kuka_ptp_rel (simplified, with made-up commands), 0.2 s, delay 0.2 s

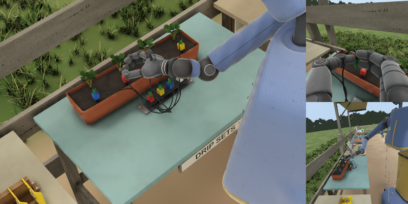R joints 37 54 -80 114 39 -40 142, 822 -240 240, 96 13 -25, 12 -99 -4, 2, tips 0 -15 158, 15 6 160, -15 14 161. Torso joints 917. Base. Camera -219 844 1622, 44 -52 -73, -82 -56 -10

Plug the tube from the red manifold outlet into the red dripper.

PTP_REL {A1 -2.41, A2 -6.51, A3 2.04, A4 -6.45, A5 11.17, A6 2.62, A7 -7.52}
GRIP(0.0)
